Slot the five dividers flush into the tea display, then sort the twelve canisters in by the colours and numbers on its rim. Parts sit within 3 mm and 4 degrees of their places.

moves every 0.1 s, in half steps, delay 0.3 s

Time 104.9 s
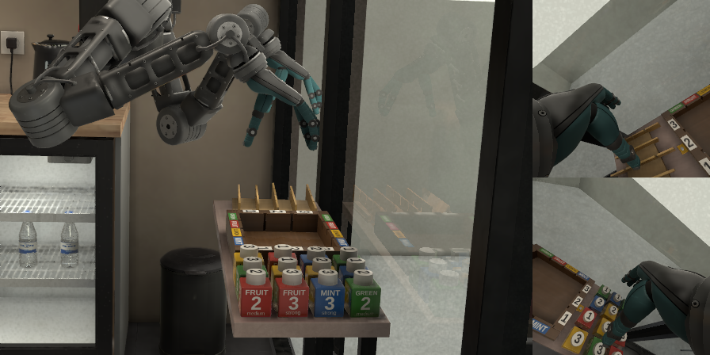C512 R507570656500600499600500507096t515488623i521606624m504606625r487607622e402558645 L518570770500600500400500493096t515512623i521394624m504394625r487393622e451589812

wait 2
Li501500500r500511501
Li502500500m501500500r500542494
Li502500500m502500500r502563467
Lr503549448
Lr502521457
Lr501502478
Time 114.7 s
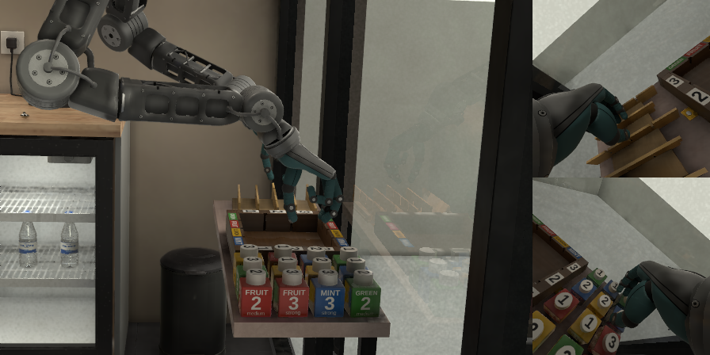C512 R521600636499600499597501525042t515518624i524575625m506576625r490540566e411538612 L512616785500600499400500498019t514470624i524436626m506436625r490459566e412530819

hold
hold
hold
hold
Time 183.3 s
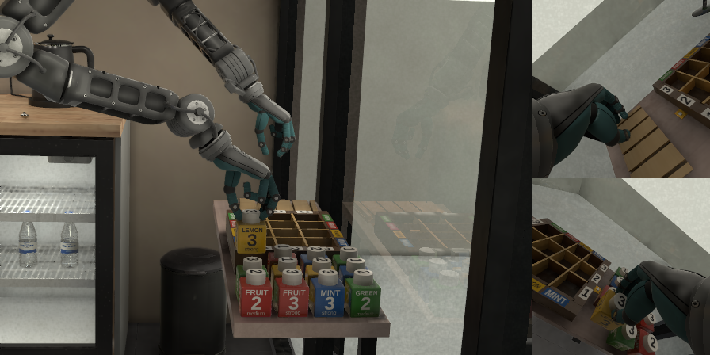C512 R495605657508600500599492509027t515525624i524567625m507568625r490540559e389527620 L509599784500600500401500511020t515471624i524436625m506436625r490460566e431501843

R561498584e580560520
R564500585501500502500e592558516
R564500582e599552516
R562500586501500502500e608544512
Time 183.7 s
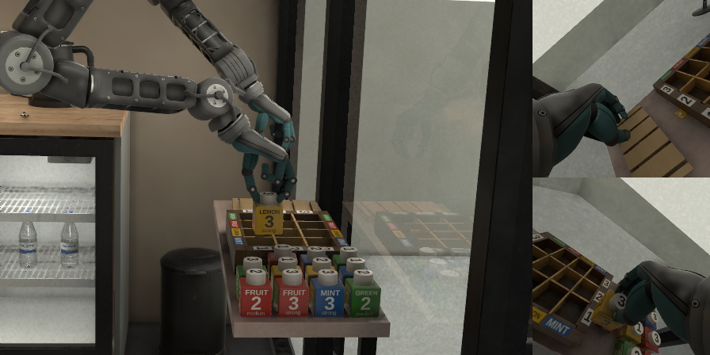C512 R505599671508600500599492509027t515525624i524567625m507568625r490542556e396534626 L509599784500600500401500511020t515471624i524436625m506436625r490460566e431501843

R563500583e617536511
R563500583501502502500e620526514
R557504578e616516516
R543516558501500502500e591508512
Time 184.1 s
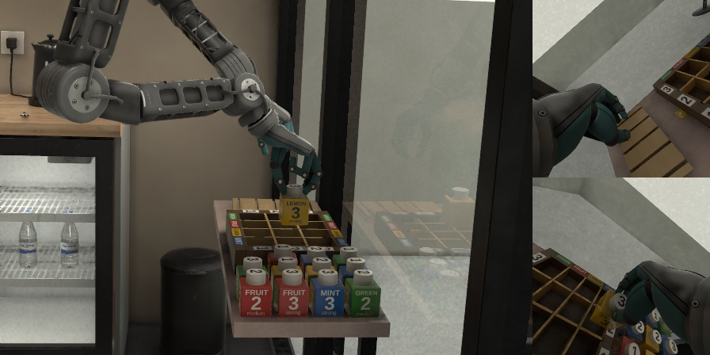C512 R519599689507600499599493508027t515525624i524567625m507568625r490542556e417546629 L509599784500600500401500511020t515471624i524436625m506436625r490460566e431502843

R526528533e561502507
R509536516e529500504
R502534506
R500520500
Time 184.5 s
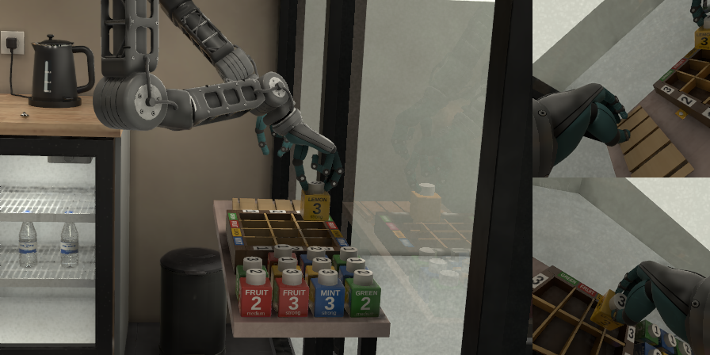C512 R530602703506600499600494507027t515525624i524567625m507568625r490542556e441550632 L509599784500600500401500511020t515471624i524436625m506436625r490460566e431502843

R499506498500500500500
hold
R500500500
hold
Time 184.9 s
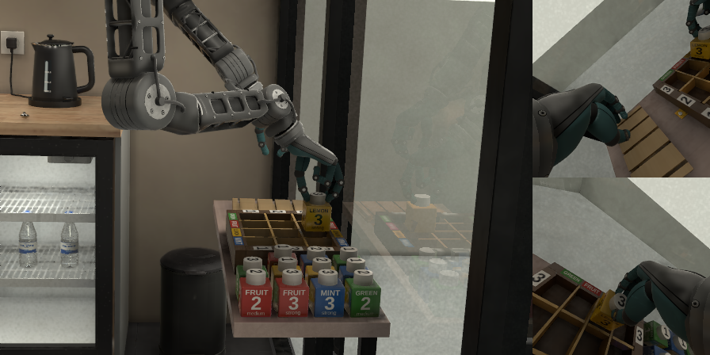C512 R531607705506600500600494507027t515525624i524567625m507568625r490542556e445550633 L509599784500600500401500511020t515471624i524436625m506436625r490460566e431501843

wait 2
R499506498499500498500
R500512497498502497500
R499518498498502497500
R500520500
